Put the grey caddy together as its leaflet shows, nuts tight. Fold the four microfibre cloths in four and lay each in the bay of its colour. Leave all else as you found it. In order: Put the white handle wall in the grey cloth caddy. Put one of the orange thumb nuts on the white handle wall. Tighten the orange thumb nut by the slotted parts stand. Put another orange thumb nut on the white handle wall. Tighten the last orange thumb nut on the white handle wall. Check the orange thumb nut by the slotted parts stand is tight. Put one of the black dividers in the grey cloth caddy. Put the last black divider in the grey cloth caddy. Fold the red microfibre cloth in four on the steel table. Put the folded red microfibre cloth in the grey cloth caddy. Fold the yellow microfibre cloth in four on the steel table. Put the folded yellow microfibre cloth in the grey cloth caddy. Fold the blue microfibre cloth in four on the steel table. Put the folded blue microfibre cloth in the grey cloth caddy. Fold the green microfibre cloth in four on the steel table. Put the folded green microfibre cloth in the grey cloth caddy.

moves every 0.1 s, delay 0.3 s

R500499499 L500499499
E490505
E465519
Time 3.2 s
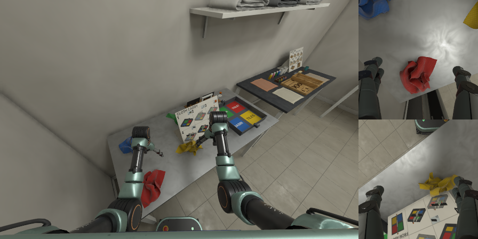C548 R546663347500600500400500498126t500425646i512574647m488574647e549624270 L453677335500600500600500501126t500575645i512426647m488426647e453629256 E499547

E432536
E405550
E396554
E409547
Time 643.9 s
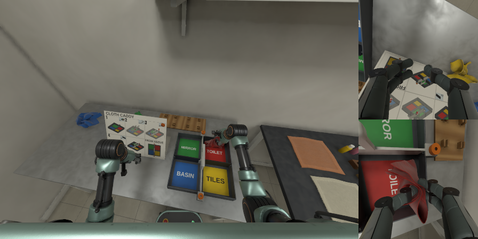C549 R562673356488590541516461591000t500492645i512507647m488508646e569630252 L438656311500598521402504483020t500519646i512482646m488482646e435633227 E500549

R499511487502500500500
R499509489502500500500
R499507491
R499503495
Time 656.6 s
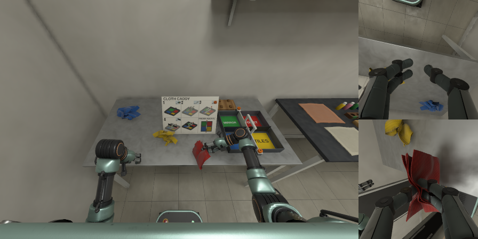C549 R538670335424565499565576501000t500492645i512507647m488508646e578627256 L438656311500598521402504483020t500519646i512482646m488482646e435633227 E500549

R501499500500504500500
R503499501500509500500
R504498501500514501500
R505498502500517501500
R505498502500519500500
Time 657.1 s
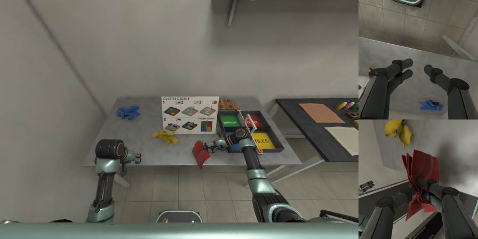C549 R539670336424565504565576497000t500492645i512507647m488508646e579628254 L438656311500598521402504483020t500519646i512482646m488482646e435633227 E500549

R505498503500519500500
R505498503500518501500
R505498503500518501500
R505499503500518500500
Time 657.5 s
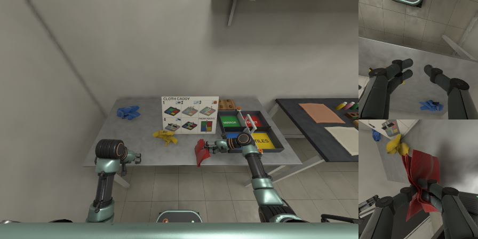C549 R541670338427565522562576481000t500492645i512507647m488508646e581629245 L438656311500598521402504483020t500519646i512482646m488482646e434633227 E500549

R504499503500518500500
R504500502500518500500
R504500501500518500500
R504500501500519500500
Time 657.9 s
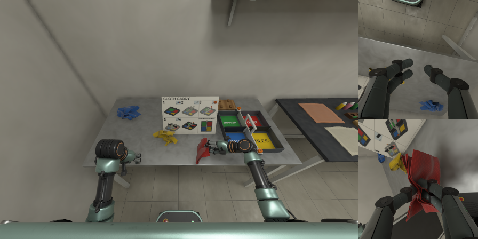C549 R543670340434564540555577466000t500492645i512507647m488508646e582630237 L438656311500598521402504483020t500519646i512482646m488482646e434633227 E500549

R504500502501519500500
R504500502501518500500
R504500502500518499500
R504500502500518499500
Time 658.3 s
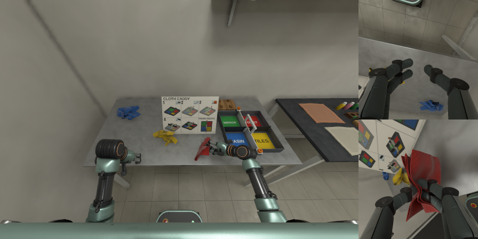C549 R545670342447564555544577453000t500492645i512507647m488508646e579631230 L438656311500598521402504483020t500519646i512482646m488482646e435633227 E500549

R503500503500518500500
R503500502500516500500
R502499501500512500500
R502499500
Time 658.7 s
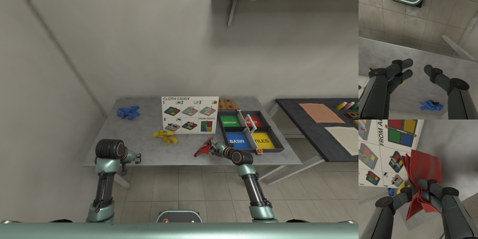C549 R547670343462565567531576443000t500492645i512507647m488508646e572632225 L438656311500598521402504483020t500519646i512482646m488482646e435633228 E500549

R501500499500502500500
hold
hold
hold
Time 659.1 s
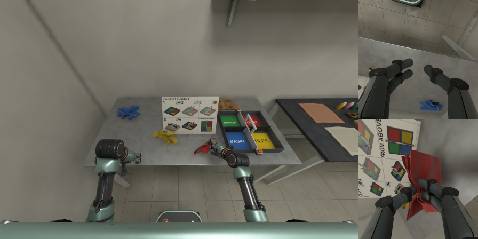C549 R548670344470565570525576440000t500492645i512507647m488508646e568632223 L438656312500598521402504483020t500519646i512482646m488482646e435633228 E500549

hold
hold
hold
hold
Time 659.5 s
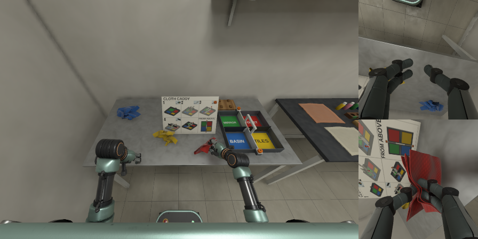C549 R548671344470565570525576440000t500492645i512507647m488508646e568632223 L438656311500598521402504483020t500519646i512482646m488482646e435633228 E500549

hold
R500502499502501500500
R501506498504502501500
R503510497505503502500
R504512496506503502500
R502513492506502502500
R501514487507501502500
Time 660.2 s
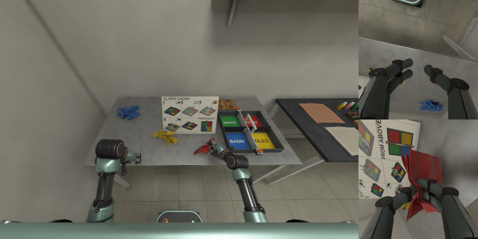C549 R549673343471561574522579443000t500492645i512507647m488508646e568632221 L438656311500598521402504483020t500519646i512482646m488482646e435633227 E500549

R500512485507500502500
R500513483507500503500
R500512483507500503500
R501512482507500503500
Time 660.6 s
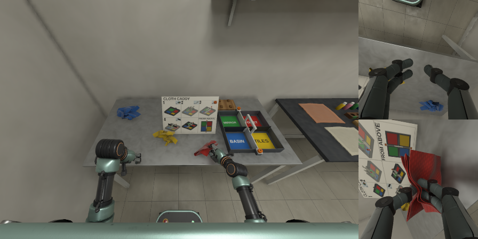C549 R549678340470553579519585450000t500492645i512507647m488508646e568631215 L438656311500598521402504483020t500519646i512482646m488482646e435633228 E500549

R501512482507500502500
R500512482507500502500
R500511483506500502500
R500512483506500502500
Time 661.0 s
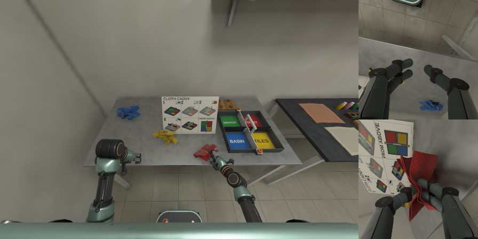C549 R550684333468544584516590458000t500492645i512507647m488508646e568629210 L438656312500598521402504483020t500519646i512482646m488482646e435633228 E500549

R500512484507500503500
R500512487507500503500
R500512488507500503500
R500512488507500502500
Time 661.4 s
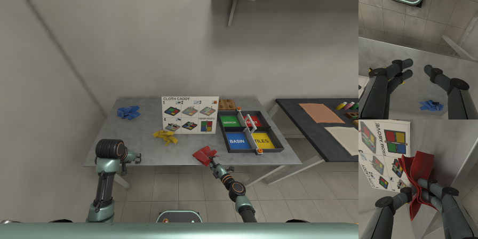C549 R550689326467536587513593466000t500492645i512507647m488508646e568628206 L438656312500598521402504483020t500519646i512482646m488482646e435633228 E500549

R500510489506500502500
R501507492505500501500
R501503496503500501500
hold
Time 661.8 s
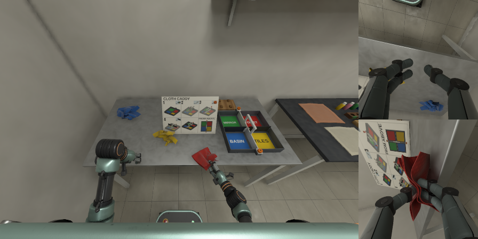C549 R550694322466527590509596475000t500492645i512507647m488508646e567628207 L438656312500598521402504483020t500519646i512482646m488482646e435633228 E500549

R500499499
hold
hold
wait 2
R500504498501500500500
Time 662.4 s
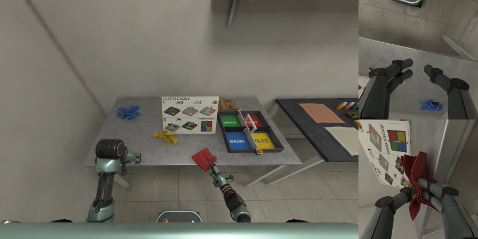C549 R550695321466524591508597477000t500492645i512507647m488508646e567629208 L438656312500598521402504483020t500519646i512482646m488482646e435633228 E500549

R500508496502500501500
R500509496502500501500
R501508496502500501500
R501505497
R500502498501500500500
hold
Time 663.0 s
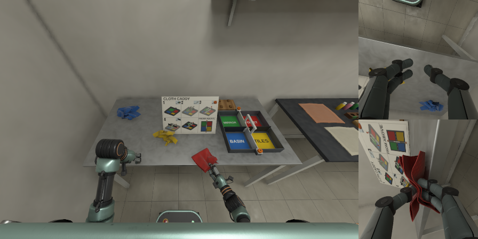C549 R550697320466522591508598479000t500492645i512507647m488508646e567629209 L438656312500598521402504483020t500519646i512482646m488482646e435633228 E500549

hold
hold
R500499499t500504498i500496498m500498499
Rt500500499i500501499m500501500
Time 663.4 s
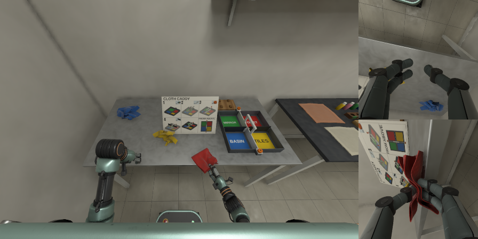C549 R550699319466521592507598481000t500492645i512507647m488508646e567629211 L438656312500598521402504483020t500519646i512482646m488482646e435633228 E500549

Rt500496500i500504500m500503501
Rt500495500i500505500m500504501
Ri500505500
hold
R500499499t500497500i500504500m500503500
Rm500503500
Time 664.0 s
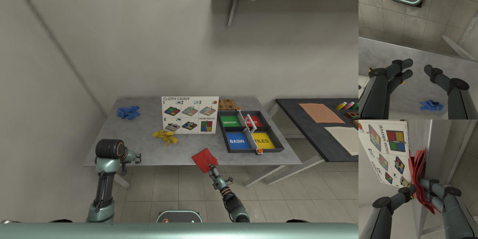C549 R550699319466521592507598481007t500487645i512511647m488512647e567629210 L438656312500598521402504483020t500519646i512482646m488482646e435633228 E500549

hold
Rt500498500i500502500m500503500
Rt500496500i500503500m500504500
R500499499m500503500
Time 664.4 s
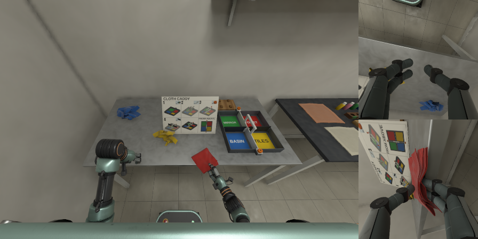C549 R550699319466521592507598481013t500484645i512515647m488515647e567629210 L438656312500598521402504483020t500519646i512482646m488482646e435633228 E500549

Rt500498500
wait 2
R505499487499500499500t500494500i500507500m500506500
R509498476497499499500t500488500i500512500m500512500
R509493476493496497500
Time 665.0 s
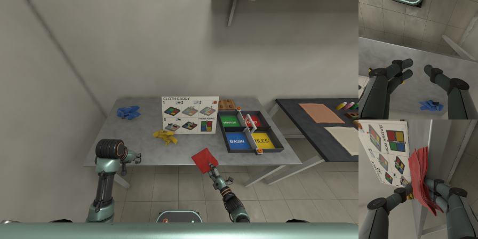C549 R550699319466521592507598481020t500481645i512518647m488518647e567629210 L438656312500598521402504483020t500519646i512482646m488482646e435633228 E500549

R506486486490493495500
R504482495489491494500
R502482500489491494500
R501482502490492495500
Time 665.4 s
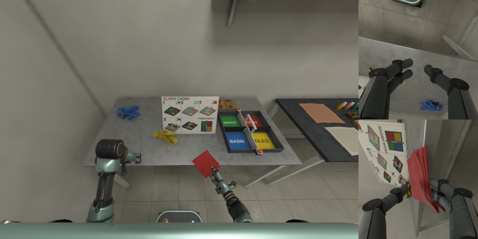C549 R553697312463528589511596474040t500471645i512528647m488528647e572625201 L438656312500598521402504483020t500519646i512482646m488482646e435633228 E500549

R501483502490492495500
R500484501490492494500
R500484503489490493500
R499485506489489493500
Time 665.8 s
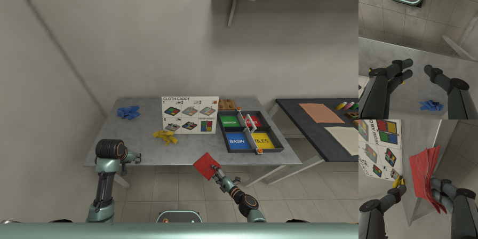C549 R554690311456544578523590462044t500469645i512530647m488530647e580622198 L438656312500598521402504483020t500519646i512482646m488482646e435633228 E500549

R499490510490488492500
R497494513492487491500
R496496514493486490500
R496495514493486491500
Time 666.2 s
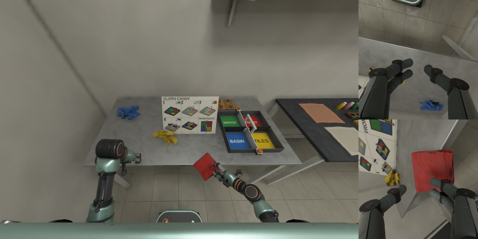C549 R553685313451559564537581454044t500469645i512530647m488530647e587622203 L438656312500598521402504483020t500519646i512482646m488482646e435633228 E500549

R496495514493485491500
R496495514493485491500
R495495514493486491500
R495495514493486491500
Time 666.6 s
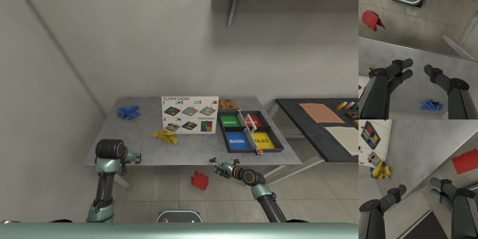C549 R552683318449571548556570455044t500469645i512530647m488530647e587626215 L438656312500598521402504483020t500519646i512482646m488482646e435633228 E500549

R495495514493485490500
R495495513493486491500
R495495511494489492500
R496496507496491494500
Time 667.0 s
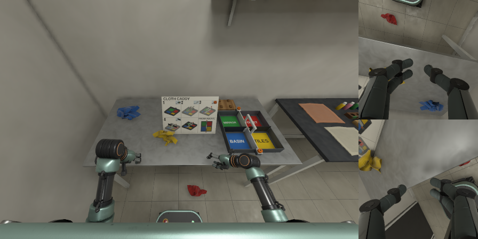C549 R550682324451582530573558463044t500469645i512530647m488530647e581630229 L438656312500598521402504483020t500519646i512482646m488482646e435633228 E500549

R498498503498495497500
hold
hold
hold
